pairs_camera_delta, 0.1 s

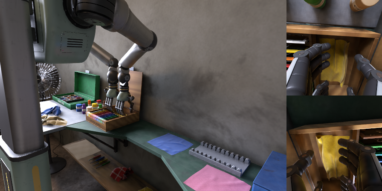R -120 112 1187, -1 97 26, -71 18 -68, 54, tips 0 -55 145, 23 17 147, 0 17 147, -23 17 147. L -203 92 1268, -1 97 25, 72 -17 68, 54, tips 0 55 145, 23 -16 146, 0 -16 146, -23 -16 147. Base. Camera 454, 2 -97 -24

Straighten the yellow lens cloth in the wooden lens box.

R: position x=-2 y=+6 z=+0 rotation rx=-0.2 ry=+0.0 rz=+0.1 grip=+1 thumb thumb_x=+0 thumb_y=+0 thumb_z=+0 index index_x=+0 index_y=+0 index_z=+0 middle middle_x=+0 middle_y=+0 middle_z=+0 ring ring_x=+0 ring_y=+0 ring_z=+0 | L: position x=-1 y=+5 z=+1 rotation rx=-0.2 ry=+0.0 rz=+0.2 grip=+1 thumb thumb_x=+0 thumb_y=+0 thumb_z=+0 index index_x=+0 index_y=+0 index_z=+0 middle middle_x=+0 middle_y=+0 middle_z=+0 ring ring_x=+0 ring_y=+0 ring_z=+0 | base forward=+0 left=+0 turn_left=+0.0
